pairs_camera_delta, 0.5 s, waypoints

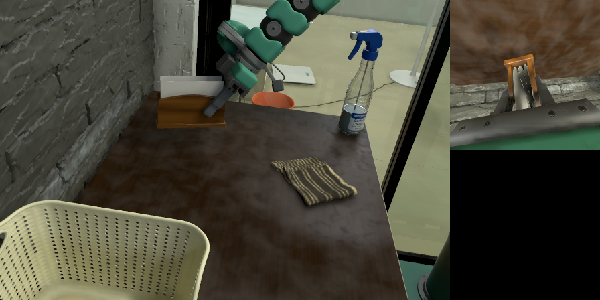R -37 -98 952, -66 68 32, 17 55 -82, 41. Camera 1284, 8 -83 -55

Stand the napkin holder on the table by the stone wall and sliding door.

position x=-50 y=-30 z=+72 rotation rx=-0.9 ry=+14.9 rz=+10.3 grip=-6
